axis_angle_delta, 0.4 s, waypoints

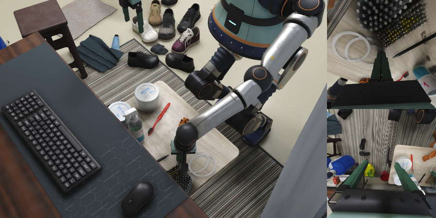R 438 -235 863, 0 0 -100, 0 100 0, 80. L 598 218 619, -4 -20 -98, 81 -58 8, 1. Camera 999 694 1750, -35 -49 -80, -77 63 -4

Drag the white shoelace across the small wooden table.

right position: 0.0 0.0 0.0
left position: 0.1 1.2 0.0; rotation: -0.79 -0.53 -0.31 2.8; gripper: 0.0
